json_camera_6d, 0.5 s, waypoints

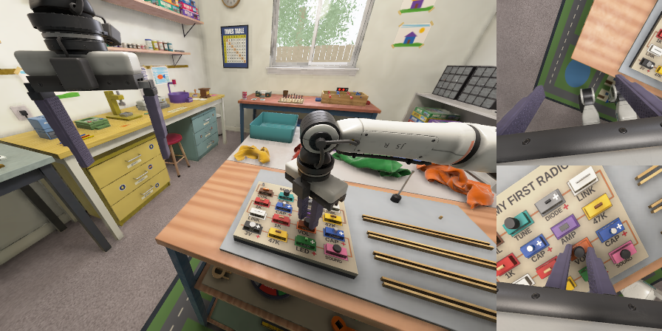R 162 145 448, 14 79 59, 51 45 -73, 26. L -236 -20 322, 0 85 53, 97 -12 19, 128. Base. Camera 430, 0 -85 -53
{"right": {"position": [0.162, 0.145, 0.448], "rotation": [0.845, -0.411, 0.342, 0.515, 0.453, -0.728], "gripper": 0.026}, "left": {"position": [-0.236, -0.020, 0.322], "rotation": [-0.224, -0.517, 0.826, 0.975, -0.118, 0.190], "gripper": 0.128}, "base": [0.000, 0.000, 0.000]}

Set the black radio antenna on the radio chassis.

{"right": {"position": [0.226, 0.052, 0.418], "rotation": [0.629, -0.543, 0.556, 0.770, 0.340, -0.540], "gripper": 0.038}, "left": {"position": [-0.236, -0.020, 0.322], "rotation": [-0.224, -0.517, 0.826, 0.975, -0.119, 0.190], "gripper": 0.128}, "base": [0.000, 0.000, 0.000]}
